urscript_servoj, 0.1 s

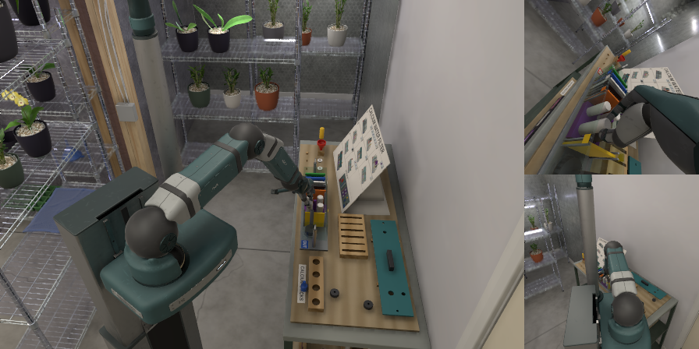R joints -91 75 73 -10 -23, 42 685 117, 23 12 -96, -34 94 4, 10, tips 15 29 124, 15 64 125, 7 44 66. Torso joints 880. Base. Camera 678 -343 1236, -50 59 -63, 78 63 -3
servoj([-1.5964, 1.3009, 1.2792, -0.1665, -0.4038])
rq_move(228)
set_thumb([0.015, 0.029, 0.124])
set_index([0.015, 0.064, 0.125])
set_middle([0.007, 0.044, 0.066])
set_torso([0.880])
set_base([0.000, 0.000, 0.0000])

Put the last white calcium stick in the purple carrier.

servoj([-1.5957, 1.3248, 1.2603, -0.1715, -0.4045])
rq_move(255)
set_thumb([0.015, 0.032, 0.124])
set_index([0.015, 0.062, 0.125])
set_base([0.000, 0.000, -0.0001])
